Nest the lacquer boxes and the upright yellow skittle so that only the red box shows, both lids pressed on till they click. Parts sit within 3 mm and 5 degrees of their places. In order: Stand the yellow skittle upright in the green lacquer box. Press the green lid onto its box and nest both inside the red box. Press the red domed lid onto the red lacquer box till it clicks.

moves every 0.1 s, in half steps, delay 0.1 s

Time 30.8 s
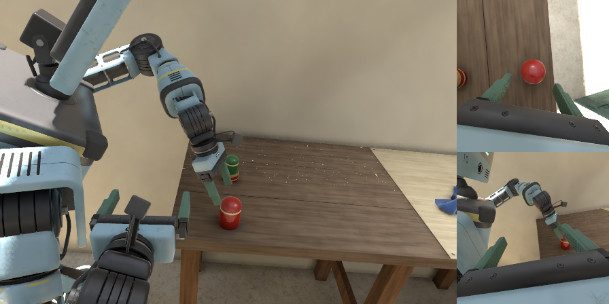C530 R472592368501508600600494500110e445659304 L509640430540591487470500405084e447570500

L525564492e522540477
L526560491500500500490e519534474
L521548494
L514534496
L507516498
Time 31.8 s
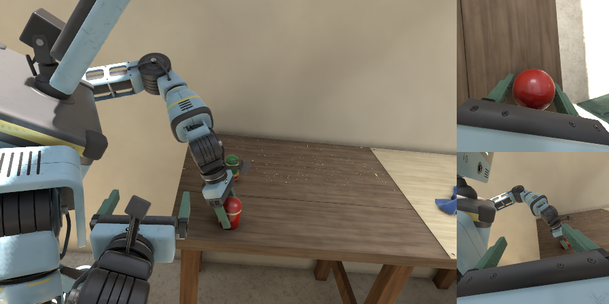C530 R472592368501508600600494500110e445659304 L515656428540591487470500405060e452579494

L500500500500500500460
L500500500500500500490
L500500500500500500490
L500500500500500500490
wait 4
L500488500
L499472502
L500450513500492500500
L498434530500484500500e483454514
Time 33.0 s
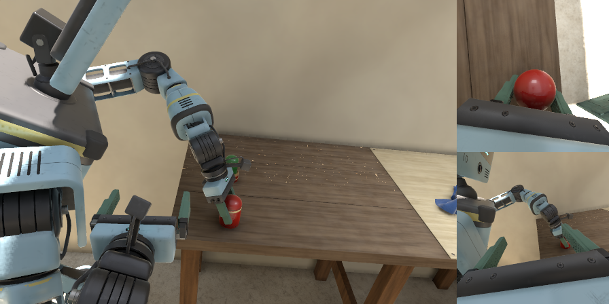C530 R472592368501508600600494500110e445659304 L515652428540591487470500405058e451576496

L496434557502476501500
L494444579502472501500
L495452593500472500500
L495458595500472500500e463472553
L494464590500474500500e464474545
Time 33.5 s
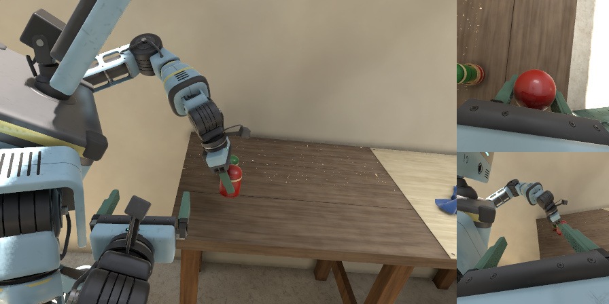C530 R472592368501508600600494500110e445659304 L514636448542591497494500400058e442566508

L494470581500476500500e468478538
L495480559500482500500
L497488537502490501500
L499494517502494501500
L500496503500498500500
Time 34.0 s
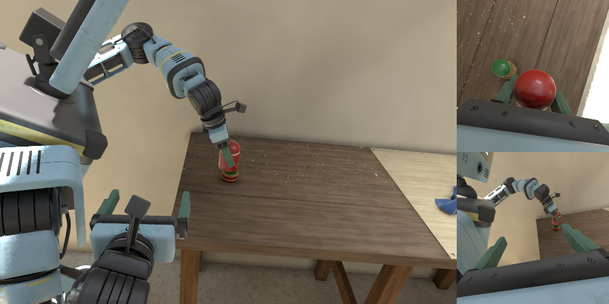C530 R472592368501508600600494500110e445659304 L513630464542591505510500401058e436562514

hold
hold
L504500517
L508500533
L511500554
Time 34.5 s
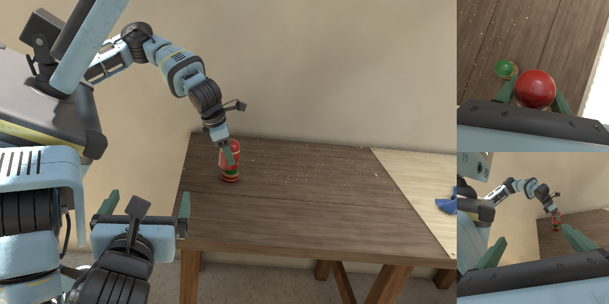C530 R472592368501508600600494500110e445659304 L513630467542591505511500401058e435563516

L514502567
L514510570e484514528
L513520561e486512522
L507534535
L501548511
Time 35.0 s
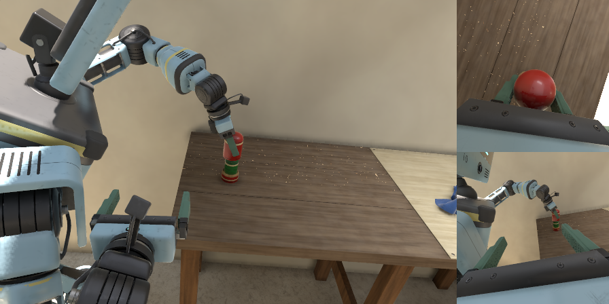C530 R472592368501508600600494500110e445659304 L517634484542591504511500401058e431568523

L503552500499500507500
L506546500500500513500
L507538501498500514500
L507530501498500512500
L504522498
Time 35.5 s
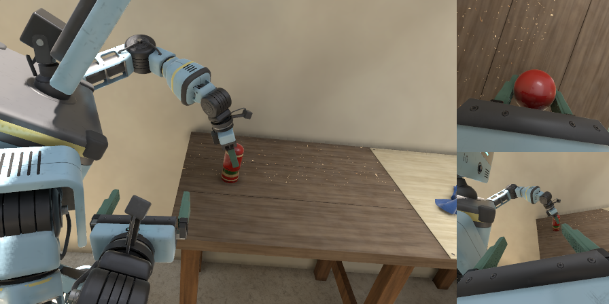C530 R472592368501508600600494500110e445659304 L518645484534594503511500401058e436575521

L501516498
L500512500
L500510500
hold
hold
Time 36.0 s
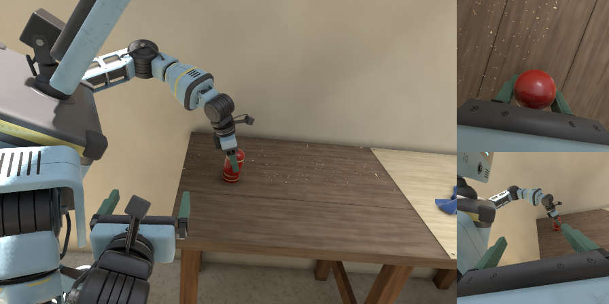C530 R472592368501508600600494500110e445659304 L519649484532595504511500401058e437577521

L500502500
L499500502500500500500e498492499
L497498500
L496498499
L493500499
L492500501501500496500
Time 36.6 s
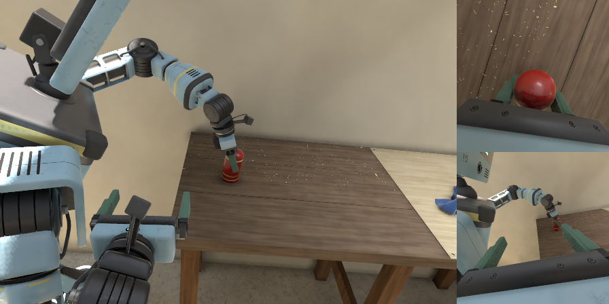C530 R472592368501508600600494500110e445659304 L518649484532595504511500401058e437576521

L493500499501500490500
L493502499500500487500
L496506499502500488500
L496508499501500493500
hold
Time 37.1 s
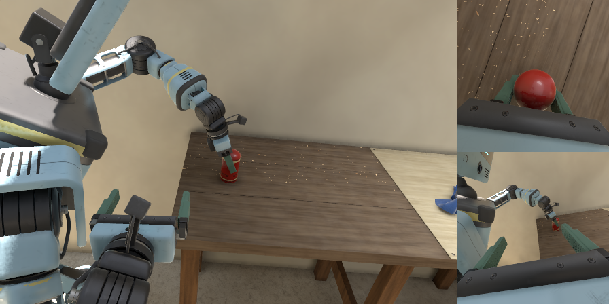C530 R472592368501508600600494500110e445659304 L516649483542591505511500401058e434575524

L498504499500500500500
hold
hold
L500508500
L500514500
L500518500
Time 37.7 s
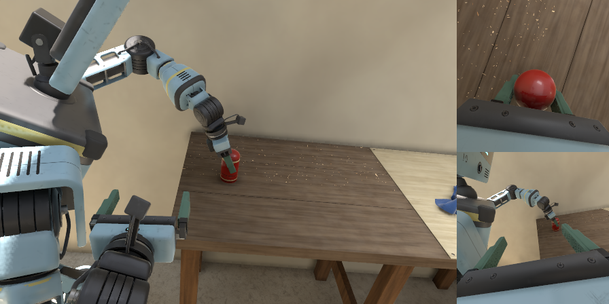C530 R472592368501508600600494500110e445659304 L516649483542590505511500401058e434575524

L500520500
L498520499
hold
hold
L500512500
L500504500
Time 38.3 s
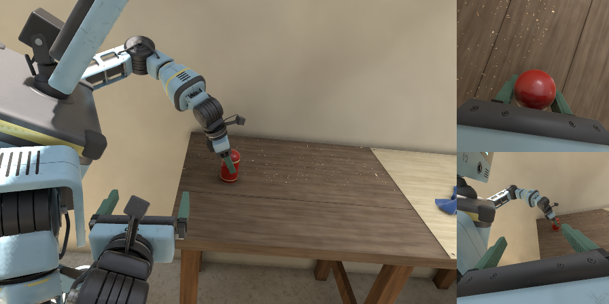C530 R472592368501508600600494500110e445659304 L516650483543590505511500401058e434575524

L498496499
L498492499
L500492500
hold
hold
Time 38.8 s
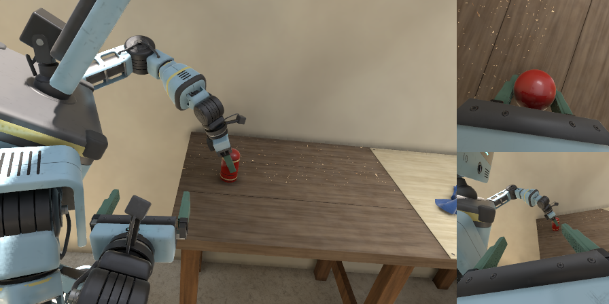C530 R472592368501508600600494500110e445659304 L516649483542591505511500401058e434575524

L500502500
L500504500e500494497
L500506500
L500502500500500500522
L500500500
hold
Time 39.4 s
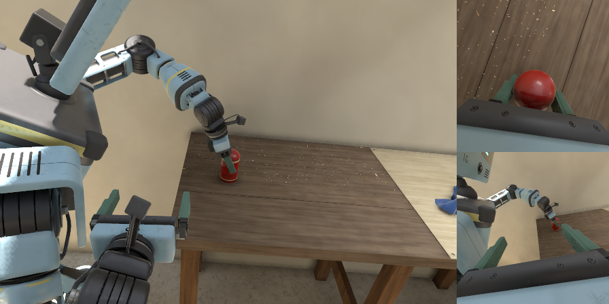C530 R472592368501508600600494500110e445659304 L516650484542591505511500401075e434574524

hold
L498500499
L496490499
L490476499
L480456499
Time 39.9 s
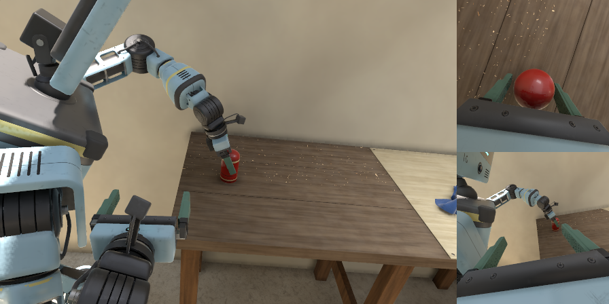C530 R472592368501508600600494500110e445659304 L515647483542591505511500401080e433573524

L471438497
L466422497e466456513
L464416496500500500500e463452510
L467420496e464456509
L471430497e469464505
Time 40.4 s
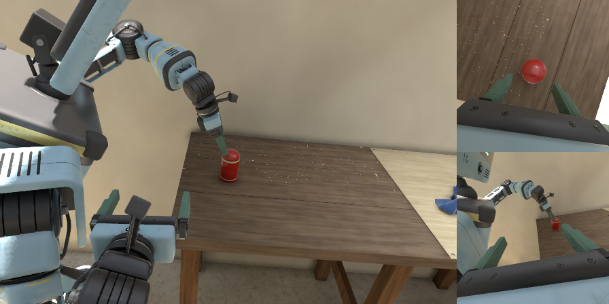C530 R472592368501508600600494500110e445659304 L506627482542591505511500401080e424561527

L480450499
L489470501
L496486499
hold
hold
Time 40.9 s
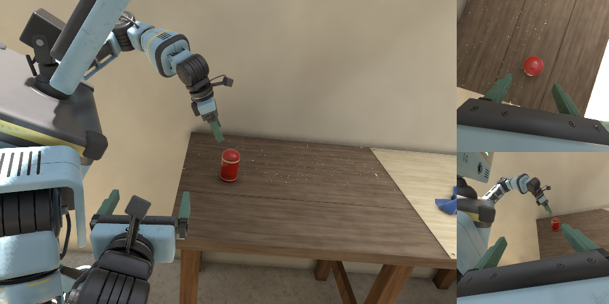C530 R472592368501508600600494500110e445659304 L503619482542591505511500401080e420558528

hold
hold
hold
hold
hold
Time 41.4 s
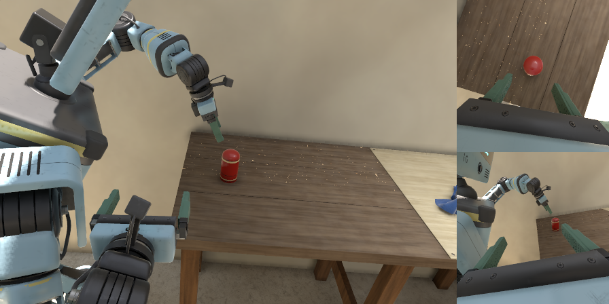C530 R472592368501508600600494500110e445659304 L503619482542591505511500401080e421558528

hold
hold
hold
hold
hold
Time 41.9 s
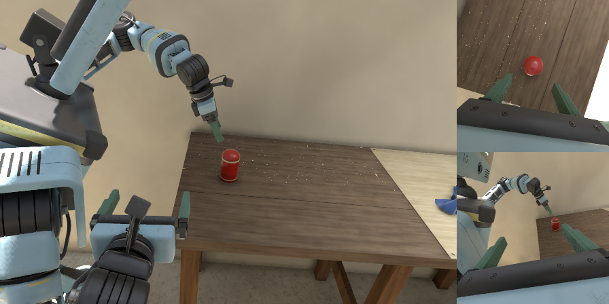C530 R472592368501508600600494500110e445659304 L503619482542591505511500401080e421558528

done
